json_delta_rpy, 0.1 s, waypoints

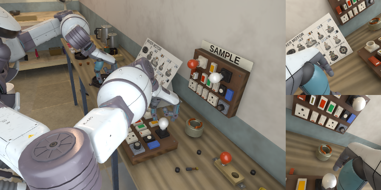R 719 -337 136, -1 2 -100, 90 -44 -2, 33, tips 21 21 153, 22 95 155, 8 54 93. L 587 17 171, 0 0 -100, -100 -1 0, 31, tips 21 -23 153, 21 -93 155, 9 -55 93. Camera 314 -902 686, 39 74 -54, 90 -44 4

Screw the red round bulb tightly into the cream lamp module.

{"right": {"position": {"x": 31.5, "y": -49.2, "z": 30.0}, "rotation": {"roll": -0.1, "pitch": -0.4, "yaw": 17.1}, "thumb": {"thumb_x": -0.2, "thumb_y": 0.2, "thumb_z": 0.0}, "index": {"index_x": -0.2, "index_y": -0.5, "index_z": 0.0}, "middle": {"middle_x": -0.3, "middle_y": 0.2, "middle_z": -0.3}}, "left": {"position": {"x": -0.6, "y": -0.3, "z": -0.6}, "rotation": {"roll": 0.0, "pitch": -0.3, "yaw": 0.7}, "thumb": {"thumb_x": -0.3, "thumb_y": 0.6, "thumb_z": 0.0}, "index": {"index_x": -0.3, "index_y": -0.1, "index_z": 0.0}, "middle": {"middle_x": 0.0, "middle_y": 0.0, "middle_z": 0.1}}}
